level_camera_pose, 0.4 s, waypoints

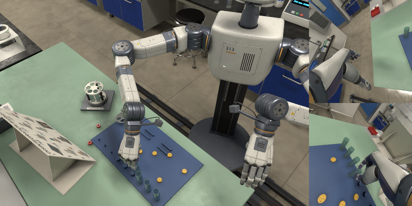R -128 918 509, -1 100 -5, -20 -5 -98, 9, tips 15 30 124, 16 64 125, 6 43 66, -10 40 59, -21 40 54. L 265 778 407, 0 100 0, 36 0 93, 96, tips 15 12 123, 21 -106 124, 4 -106 125, -13 -107 122, -28 -104 102. Base. Camera 1008, -4 74 67, 100 6 0
R468729377499600495480495402009t500500500i500500500m500500500r500500500l500500500 L566695352500600500536500593096t500500500i500500500m500500500r500500500l500500500 B500500500

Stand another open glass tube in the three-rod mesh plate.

R465720383500600495481495402000t501511497i501489497m500501496r500501498l500502497
